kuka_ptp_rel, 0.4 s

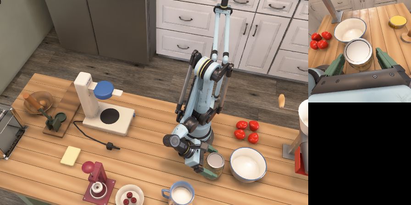R joints -64 3 165 47 115 68, -90 136 85, -78 -9 -62, -12 99 0, 94. Camera -14 669 1132, 17 -58 -80, -96 -27 -1

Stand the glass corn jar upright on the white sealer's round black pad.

PTP_REL {A1 0.15, A2 -0.47, A3 -0.18, A4 -0.03, A5 -0.23, A6 -0.13}
GRIP(52.0)
